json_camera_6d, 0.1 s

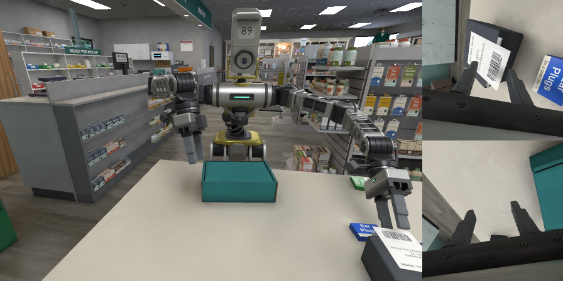R -40 48 586, 19 98 2, 26 -7 96, 60. L 426 198 486, -18 86 -48, 15 50 85, 49. Base. Camera 446, 0 -94 -35
{"right": {"position": [-0.040, 0.048, 0.586], "rotation": [-0.946, 0.178, 0.271, 0.262, -0.074, 0.962], "gripper": 0.060}, "left": {"position": [0.426, 0.198, 0.486], "rotation": [-0.973, -0.084, 0.216, 0.146, 0.503, 0.852], "gripper": 0.049}, "base": [0.000, 0.000, 0.000]}

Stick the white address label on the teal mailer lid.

{"right": {"position": [-0.040, 0.047, 0.586], "rotation": [-0.946, 0.179, 0.272, 0.262, -0.076, 0.962], "gripper": 0.060}, "left": {"position": [0.426, 0.198, 0.484], "rotation": [-0.973, -0.082, 0.215, 0.146, 0.504, 0.851], "gripper": 0.049}, "base": [0.000, 0.000, 0.000]}
